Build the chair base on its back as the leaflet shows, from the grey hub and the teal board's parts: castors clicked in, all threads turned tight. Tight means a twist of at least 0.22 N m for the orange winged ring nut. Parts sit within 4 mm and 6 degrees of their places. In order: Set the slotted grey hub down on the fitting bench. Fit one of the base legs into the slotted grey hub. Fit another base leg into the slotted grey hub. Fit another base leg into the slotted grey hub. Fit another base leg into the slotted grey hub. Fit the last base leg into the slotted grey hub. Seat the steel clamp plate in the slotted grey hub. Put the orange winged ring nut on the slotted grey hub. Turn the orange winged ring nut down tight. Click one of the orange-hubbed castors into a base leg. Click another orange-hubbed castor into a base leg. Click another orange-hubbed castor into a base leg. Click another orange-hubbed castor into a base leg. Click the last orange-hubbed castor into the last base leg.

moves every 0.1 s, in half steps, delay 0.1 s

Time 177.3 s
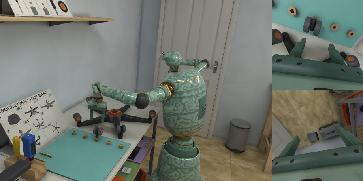C519 R598663789500600500447500415110e670604777 L449669574498600497404499527066e516620551

L513520454496512501500
L507526475496506501500
L504516491
L503506496500502500500
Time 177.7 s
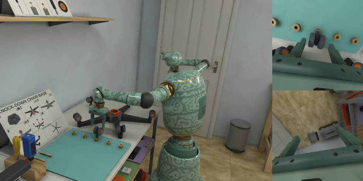C519 R598662789500600500447500415110e670604777 L451673566497600494406499535066e523617549

hold
L500498500
L500500500
L500514500500498500500
L500528500500498498500
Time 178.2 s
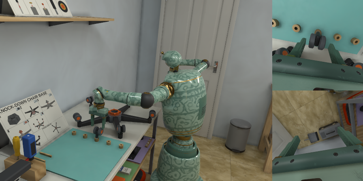C519 R598662789500600500447500415110e670604777 L452674565497600494406499535066e523617548

L500540500
L500544500
L502538498
L502528498
